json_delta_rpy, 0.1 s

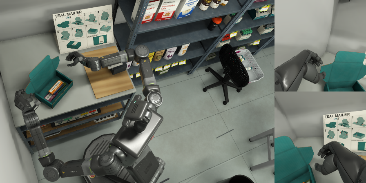R 622 -180 1029, 48 50 -72, 74 -68 2, 27, tips 15 26 124, 21 68 125, 4 68 125, -12 69 122, -27 71 109. L 651 154 1070, 32 -72 -61, -95 -23 -22, 28, tips 15 -26 124, 21 -68 125, 4 -68 125, -12 -69 122, -28 -71 109. Base. Camera 29 537 2620, 6 -46 -88, -82 -53 22

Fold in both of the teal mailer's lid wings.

{"right": {"position": {"x": 10.2, "y": -5.1, "z": -0.4}, "rotation": {"roll": 3.0, "pitch": -1.8, "yaw": 1.3}, "grip": 0.29}, "left": {"position": {"x": 4.8, "y": -2.9, "z": 2.8}, "rotation": {"roll": -2.6, "pitch": 0.9, "yaw": 2.5}}}
